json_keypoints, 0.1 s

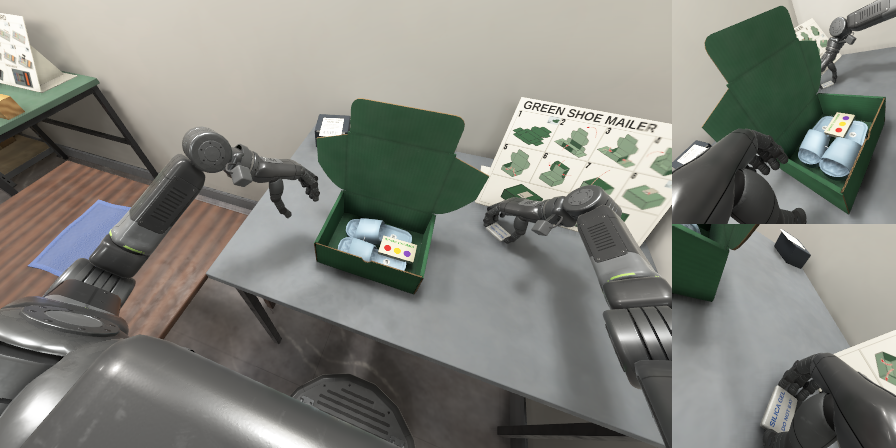R 648 -237 17, 1 1 -100, 66 75 1, 51, tips 15 14 124, 21 80 126, 4 81 125, -13 80 122, -28 77 109. L 431 251 168, -3 -29 -96, -83 54 -13, 57, tips 15 -11 124, 21 -83 125, 4 -83 125, -13 -83 122, -28 -85 109. Base. Head 20 51. Camera 74 28 624, 57 22 -79, 35 -94 -1
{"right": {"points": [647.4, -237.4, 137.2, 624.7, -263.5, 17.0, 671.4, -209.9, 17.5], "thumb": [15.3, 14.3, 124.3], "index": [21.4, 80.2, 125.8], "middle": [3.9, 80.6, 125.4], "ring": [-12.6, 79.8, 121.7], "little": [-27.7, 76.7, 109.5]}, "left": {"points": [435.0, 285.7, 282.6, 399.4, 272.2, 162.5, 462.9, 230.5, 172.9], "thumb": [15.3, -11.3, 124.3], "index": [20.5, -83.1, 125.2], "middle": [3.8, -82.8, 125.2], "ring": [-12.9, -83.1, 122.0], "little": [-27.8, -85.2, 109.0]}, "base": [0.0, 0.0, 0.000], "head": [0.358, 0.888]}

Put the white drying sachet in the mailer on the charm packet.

{"right": {"points": [637.6, -237.6, 156.8, 620.1, -257.4, 36.5, 658.1, -216.1, 37.2], "thumb": [15.3, 26.3, 122.3], "index": [21.3, 74.1, 125.4], "middle": [3.9, 76.6, 124.4], "ring": [-12.6, 78.3, 120.9], "little": [-27.6, 76.7, 109.5]}, "left": {"points": [435.3, 285.6, 282.6, 399.6, 272.3, 162.5, 463.4, 230.3, 172.9], "thumb": [14.9, -12.1, 123.8], "index": [20.5, -83.0, 125.2], "middle": [3.8, -82.6, 125.1], "ring": [-12.9, -83.8, 121.2], "little": [-27.8, -86.1, 109.5]}, "head": [0.360, 0.886]}
